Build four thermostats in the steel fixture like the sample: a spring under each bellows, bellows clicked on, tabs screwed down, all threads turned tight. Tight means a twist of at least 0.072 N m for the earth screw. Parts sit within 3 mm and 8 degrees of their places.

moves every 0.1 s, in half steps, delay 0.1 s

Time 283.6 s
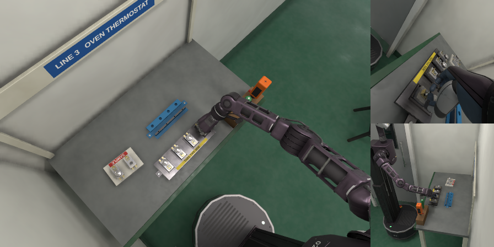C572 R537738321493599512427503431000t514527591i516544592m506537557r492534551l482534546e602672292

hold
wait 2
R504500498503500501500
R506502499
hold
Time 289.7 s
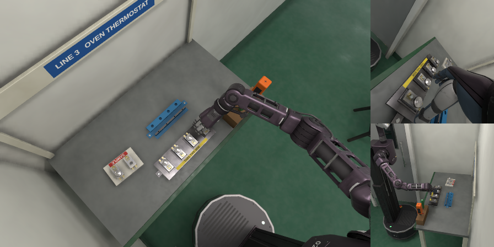C572 R537722321492599513427503431081t513491604i517589604m503583606r489582603l476579590e609668297

R501494497t500509501i500495501m500494500r500496499l501497502
R501468497i500490501m500488500r500489499l500498501
R502436499500502500500t500508501l500497502e524466526
R509404505501508502500t500505500m500495500r500495500l500498501e539442541
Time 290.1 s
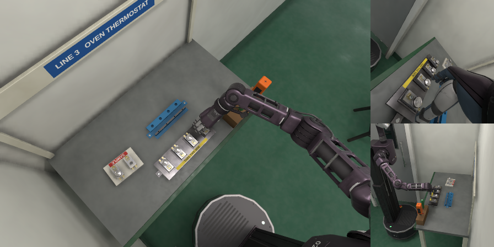C572 R537720321492599513427503431074t513496604i518582606m503583605r489583602l477582589e610668298

R516384510501514502500i500500499m500498500e549430543
R527376516502522504500t500504501i500502500l500497501e559432536
R542382522504532503500t499500500i500500499e568440527
R558400534504548503500i500499500
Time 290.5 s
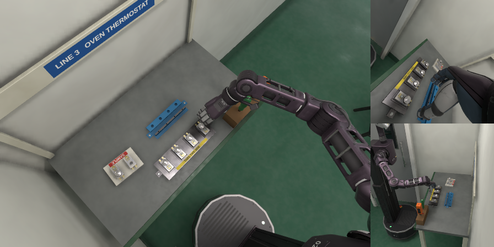C572 R540698324492599515421503439064t513501605i518578606m503578605r489578602l477580590e620655305

R572416545506562504500
R584444551507568506500
R587468552509570505500
R586486555508572503500
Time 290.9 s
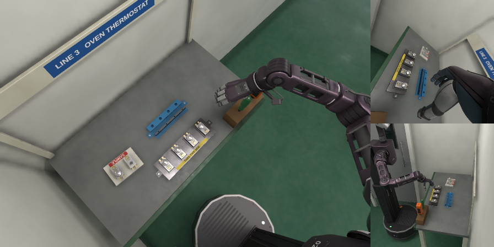C572 R554681333497598521404502474064t512501605i518577606m503577605r489578602l477579590e638646307

R583496554509572500500
R581504555511572499500
R581508555511572499500
R578514552508568498500
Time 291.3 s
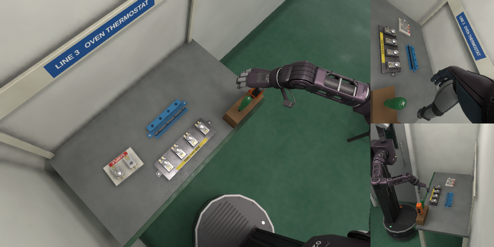C572 R572680344508596527403501524064t512501605i518577606m503577605r489578602l477579590e653640303

R573520547507562497500
R555526536507548497500
R535528523505532497500
R516524510502518499500
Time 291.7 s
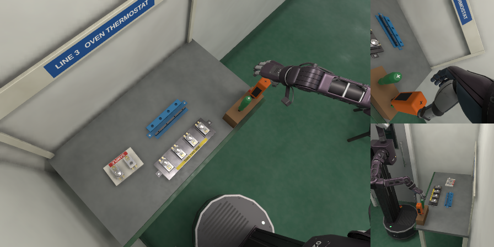C572 R586683353520595526420500559064t512501605i518577606m503577605r489578602l477579590e658638301

R508520503
R502512499
R500506500
R499502498
